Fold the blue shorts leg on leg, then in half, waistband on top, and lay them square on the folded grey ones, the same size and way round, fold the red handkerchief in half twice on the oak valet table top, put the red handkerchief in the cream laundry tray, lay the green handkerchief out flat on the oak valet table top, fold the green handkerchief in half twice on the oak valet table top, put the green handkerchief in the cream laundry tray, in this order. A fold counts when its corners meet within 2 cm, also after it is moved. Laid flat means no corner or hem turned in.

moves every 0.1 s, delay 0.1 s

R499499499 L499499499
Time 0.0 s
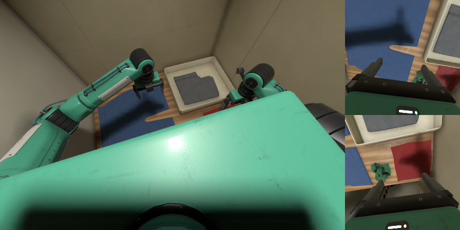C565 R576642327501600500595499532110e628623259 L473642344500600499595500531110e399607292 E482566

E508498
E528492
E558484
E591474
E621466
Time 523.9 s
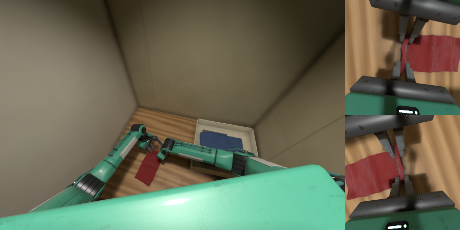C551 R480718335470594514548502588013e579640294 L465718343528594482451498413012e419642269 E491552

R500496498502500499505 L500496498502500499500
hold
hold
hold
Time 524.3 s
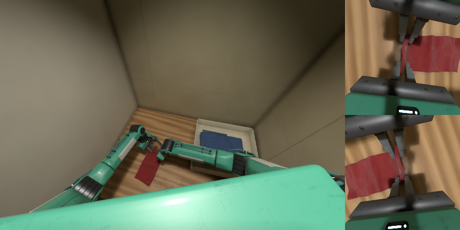C551 R480717335470594516548500588013e579640294 L464717343529594483451500413012e418642267 E491552

L501499499
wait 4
R499494497502500499500 L499495498502500499500
R498489495504500498500 L498489496503500498500
R496485492505500497500 L496485492505500497500
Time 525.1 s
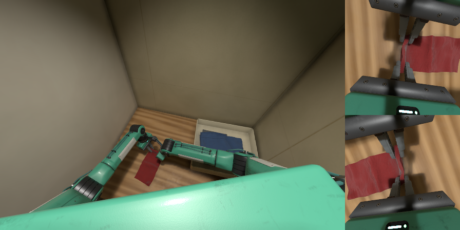C551 R479716334471594517548499588013e579640293 L464716343530594485451501413012e416643265 E491552

R495483490506500496500 L495483490507500497500
R494482488507500496500 L494482488507499496500
R494483486507500496500 L494482487507500496500
R493485485507500496500 L494484485507500496500
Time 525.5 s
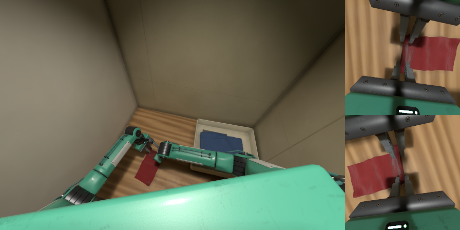C551 R478710331475594525548490587013e579641292 L463710340534594493452510413012e411644258 E491552

R493486484507500496500 L494486484507500496500
R493488482507500496500 L493488483506500496500
R492490481507500496500 L492490481507500496500
R491493480507500496500 L492493480507500496500
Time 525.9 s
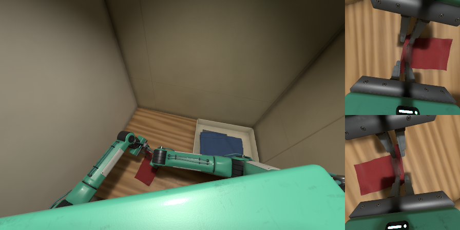C551 R474704324481592535547477585013e575643289 L459704333539592503453523415012e402645243 E491552

R492494480507500496500 L491494479507500496500
R492496479507500497500e487504494 L492496480507500496500
R491497479507500497500 L492497480507500496500
R492500480507500496500 L492500480506500497500
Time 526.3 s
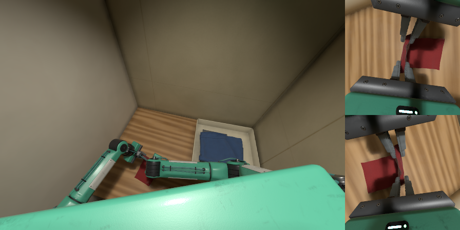C551 R471702316486588544545466582013e570645286 L456702324545589512455534418012e396644231 E491552

R492502479506500496500 L492502479506500497500e492496471
R492505480505500497500 L492505480506500497500
R493507481505500498500 L492508480505500497500
R493510482505500498500 L493510481505500497500
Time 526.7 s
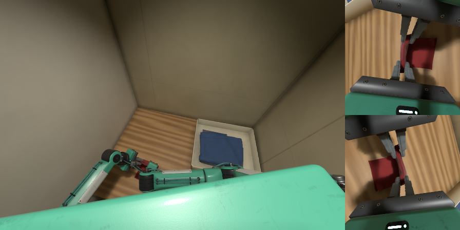C551 R467703309490586551544458579013e565647282 L453703317548586519456542421012e393642221 E491552

R493511482505500497500 L493511482505500497500
R494513483505500497500 L494512483505500498500
R495514484505500498500 L494514485504500498500
R496514486504500499500 L496514487504500498500
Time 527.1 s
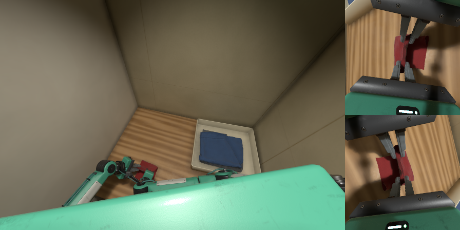C551 R464708302494582557542450576013e559649277 L449708310552582525458550424012e390639212 E491552

R497513489503500499500 L497514489503500499500
R498511493 L498511491502500499500
R499508494501499499500 L499508494
L500504497501500500500
